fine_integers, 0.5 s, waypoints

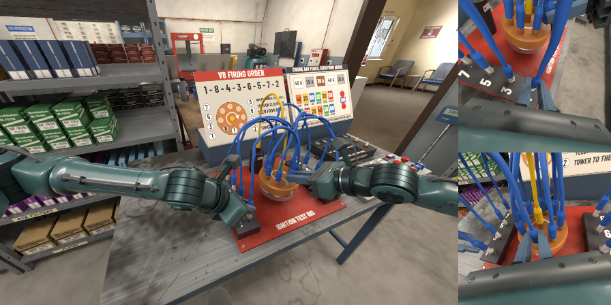R 464 -212 1018, 68 54 -50, 62 -78 0, 14. L 390 -68 985, 34 -62 -71, -87 -49 1, 14. Base. Camera 118 -5 1340, 83 -4 -55, -5 -100 0
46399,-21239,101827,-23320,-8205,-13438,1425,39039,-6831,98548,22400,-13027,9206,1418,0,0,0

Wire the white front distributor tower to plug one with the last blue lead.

45963,-21565,102361,-23288,-8217,-13459,2925,38863,-6426,99076,22386,-13037,9228,2918,-8,7,0
